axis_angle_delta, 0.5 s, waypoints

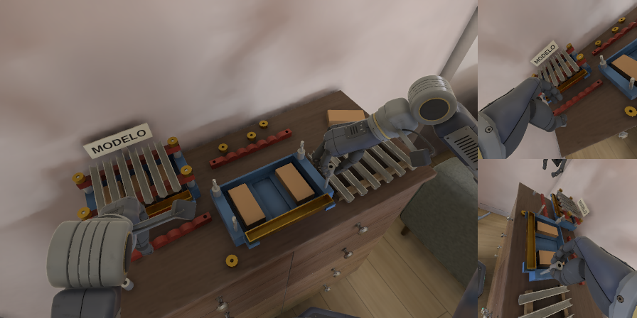R 362 -133 1039, 9 7 -99, 58 81 10, 9, tips 14 35 124, 23 57 125, 5 62 126, -10 42 56, -22 42 51. L 414 282 1093, 0 0 -100, -99 11 0, 31, tips 15 -23 124, 24 -70 125, 7 -70 125, -10 -41 66, -22 -39 59. Base. Camera 115 224 1588, 56 -28 -78, -53 -85 -7

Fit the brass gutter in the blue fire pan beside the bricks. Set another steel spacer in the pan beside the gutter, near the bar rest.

right position: 0.0 0.0 -0.6; rotation: -0.28 -0.91 -0.31 0.2; gripper: 0.0; thumb: 0.0 1.5 -0.5; index: -0.1 -0.5 -0.2; middle: 0.0 -0.9 -0.4; ring: 0.0 0.0 0.0; little: 0.0 0.0 0.0
left position: 0.0 0.0 0.0; gripper: 3.1; thumb: 0.0 0.0 0.0; index: 0.0 0.0 0.0; middle: 0.0 0.1 0.0; ring: 0.0 0.0 0.0; little: 0.1 0.0 0.0
base: 0.0 0.0 0.0
